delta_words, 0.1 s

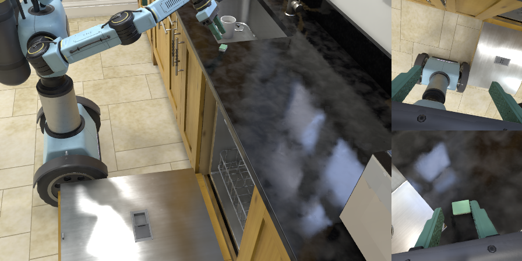R 135 764 1368, 57 79 -20, -32 -1 -95, 44. L -181 668 1470, 0 100 0, 25 0 -97, 110. Camera 1504, 3 69 72, 100 -5 0

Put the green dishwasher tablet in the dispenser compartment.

R right 1 down 1 tipaway 0 L right 0
